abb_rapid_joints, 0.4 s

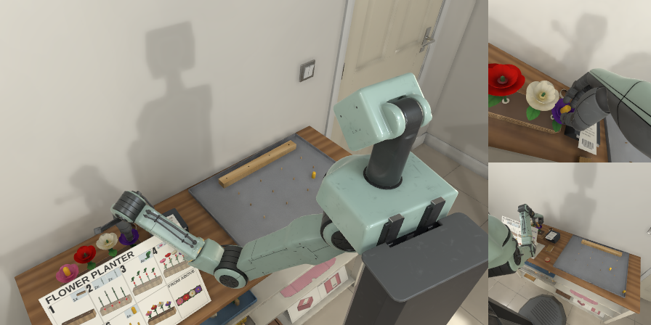R joints -50 37 90 -24 -99 35, 563 468 169, -3 1 -100, 100 8 -3, 23, tips 19 34 149, 31 76 150, 8 76 150, -13 49 77. Torso joints 635. Base. Camera -337 438 1215, 68 -30 -67, -41 -91 -1
MoveAbsJ [-49.9,37.1,89.8,-24.4,-99.0,35.5], vmax, fine, tool0;
g_MoveTo 22.6;
Set_thumb [19.4,34.4,148.6];
Set_index [31.0,76.2,150.2];
Set_middle [8.1,75.9,149.8];
Set_ring [-13.3,48.8,76.7];
Set_torso [634.6];
Set_base [0.0,0.0,0.0];

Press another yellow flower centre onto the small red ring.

MoveAbsJ [-49.9,37.5,90.1,-24.5,-99.7,35.2], vmax, fine, tool0;
g_MoveTo 19.0;
Set_thumb [19.5,36.6,148.7];
Set_index [31.0,75.2,150.2];
Set_middle [8.1,75.0,149.7];
Set_ring [-13.3,48.0,79.4];
